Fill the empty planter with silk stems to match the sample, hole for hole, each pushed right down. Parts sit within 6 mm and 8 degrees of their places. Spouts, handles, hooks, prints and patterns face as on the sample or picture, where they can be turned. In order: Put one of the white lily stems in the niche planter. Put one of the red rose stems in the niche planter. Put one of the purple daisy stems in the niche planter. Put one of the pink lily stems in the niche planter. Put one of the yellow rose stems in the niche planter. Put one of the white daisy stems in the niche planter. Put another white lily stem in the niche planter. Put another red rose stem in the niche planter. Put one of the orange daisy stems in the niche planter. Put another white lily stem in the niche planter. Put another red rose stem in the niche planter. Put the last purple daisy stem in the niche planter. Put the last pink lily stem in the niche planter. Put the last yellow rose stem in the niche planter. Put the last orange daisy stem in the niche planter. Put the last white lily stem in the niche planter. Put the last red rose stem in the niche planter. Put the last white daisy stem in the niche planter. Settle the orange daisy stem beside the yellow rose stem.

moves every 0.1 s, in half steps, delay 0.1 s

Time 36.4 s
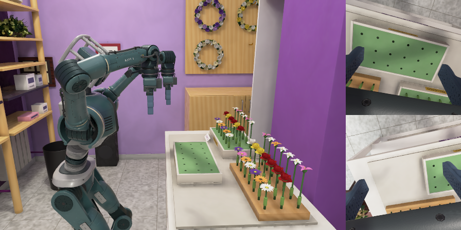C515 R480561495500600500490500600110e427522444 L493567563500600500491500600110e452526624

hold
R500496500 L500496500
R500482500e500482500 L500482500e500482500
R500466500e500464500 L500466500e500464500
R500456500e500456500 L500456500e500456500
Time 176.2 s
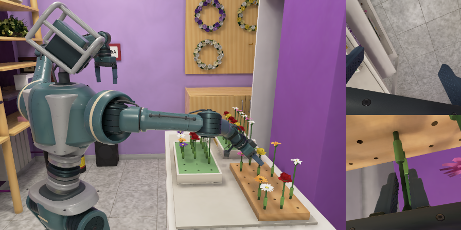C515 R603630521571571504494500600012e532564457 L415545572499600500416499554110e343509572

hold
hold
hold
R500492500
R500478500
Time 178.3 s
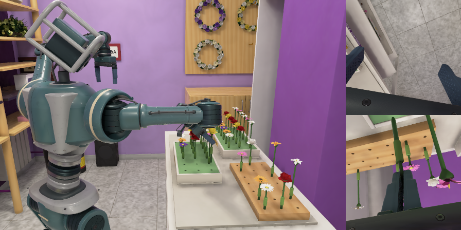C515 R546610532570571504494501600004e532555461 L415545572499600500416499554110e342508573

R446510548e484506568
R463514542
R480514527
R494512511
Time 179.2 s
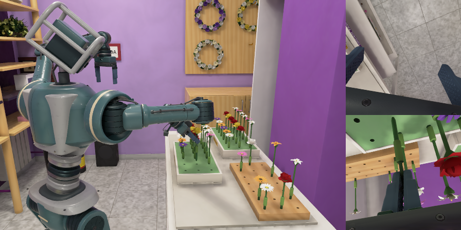C515 R532614543570571504494501600004e529557477 L415545572499600500416499554110e343509572

R504518501
R502522500
R500526500
R500534500
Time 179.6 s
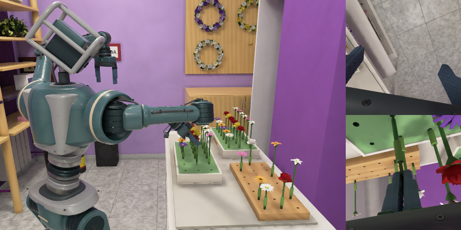C515 R532617543570571504494501600004e529559478 L415545572499600500416499554110e343509572

R500542500
R500548500e497518505
R500548500e497516505
R500540500e497512505
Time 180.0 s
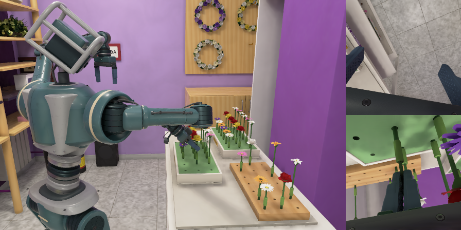C515 R532625543571571504494501600004e528563479 L415545572500600500416499554110e343509572

R500530500
R500518500
hold
hold
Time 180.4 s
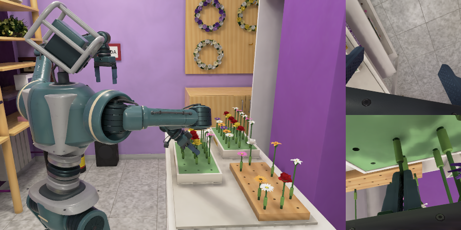C515 R532629543571570504494501600004e527564480 L414545572500600500416500554110e343509572

R500510498499498504522
R500502498
hold
hold
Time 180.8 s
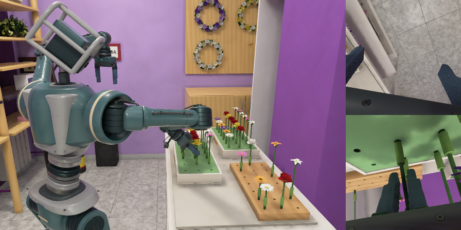C515 R532629543570571504493501600018e527564480 L415545572499600500416499554110e343509572

R500496500
R498496502
R492492500
R484484499
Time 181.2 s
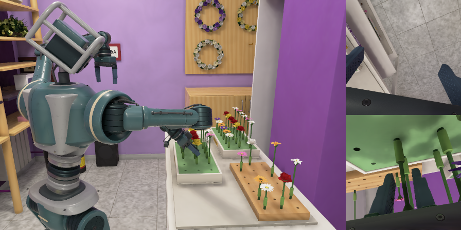C515 R532628543570571504493501600026e528564479 L415545572499600500416499554110e343509572

R470468498
R458456498
R450446494
R453442489e498472510
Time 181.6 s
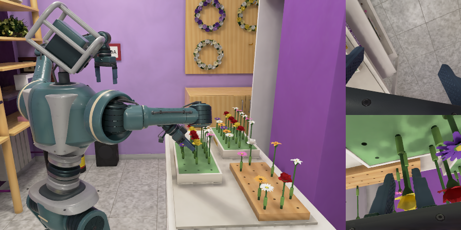C515 R524620543570571504493501600026e527562481 L415545572499600500416499554110e343509572

R474446475e505462495
R504454458500502500500e513466466
R534470441e524478431
R557488428499500504500e525492403
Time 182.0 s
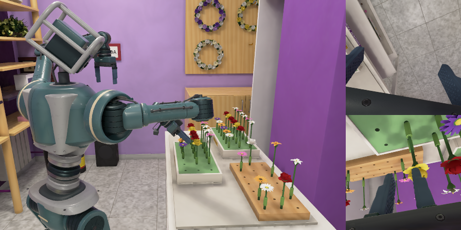C515 R521609536570571504493500600026e528555479 L415545572499600500416500554110e343509572

R567504421499500504500e522498388
R569514420499502504500e515502383
R571518420499502506500
R569522420499500506500
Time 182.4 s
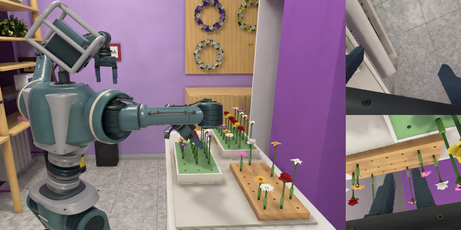C515 R536610518568573504494500600026e533554455 L415545572499600500416499554110e342508572

R569524420499500506500
R569522420499500506500
R569522420499500506500
R569522422499500504500
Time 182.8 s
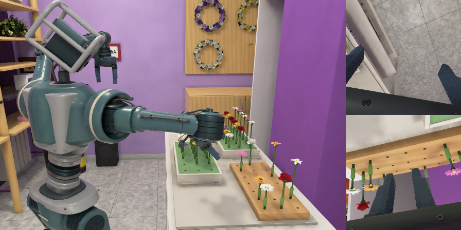C515 R551615501564577504494501600026e530556430 L415545572499600500416499554110e342508572

R569520420499500504500
R567520421501500504500e461508431
R567524428e466508446
R563530439500500502500e476506467
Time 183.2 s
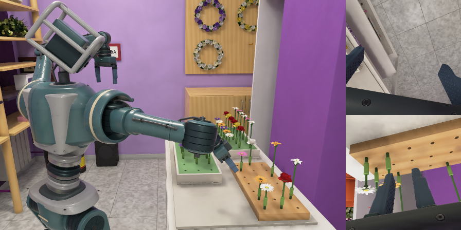C515 R566620483562578504494500600026e521558411 L415545572500600500416500554110e342508572

R557538458e492502490
R554544474e505500507
R549552489e516500524
R545556499
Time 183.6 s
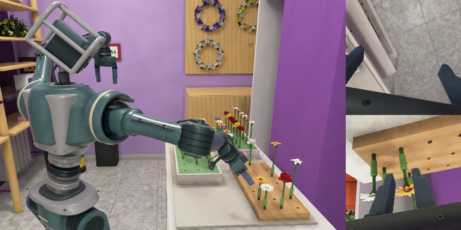C515 R579629475561579503494500600026e519558408 L415545572500600500416499554110e343509572

R540552504
R534544503
R522530502
R514518503
